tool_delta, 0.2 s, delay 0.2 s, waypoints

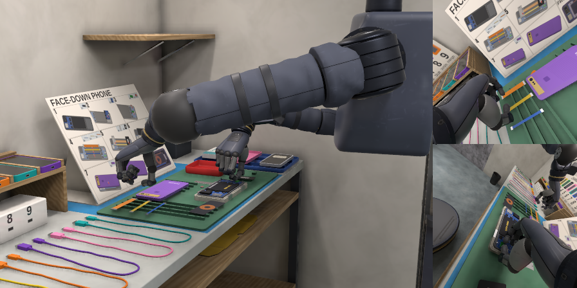R 55 414 1508, -3 100 -6, -48 -6 -88, 0, tips 17 35 107, 19 55 108, 6 43 74, -10 40 66, -21 39 60. L -190 377 1308, 0 100 0, 91 0 -41, 11, tips 18 -28 106, 18 -65 107, 6 -43 74, -10 -40 66, -21 -39 59. Base. Camera 1291, 0 20 98, 100 0 0

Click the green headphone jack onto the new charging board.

R500500504499499500501t500503499i500496500m500500500r500500500l501500499 L500500500500500500501t500500500i500500500m500500500r500500500l500500500 B500500500
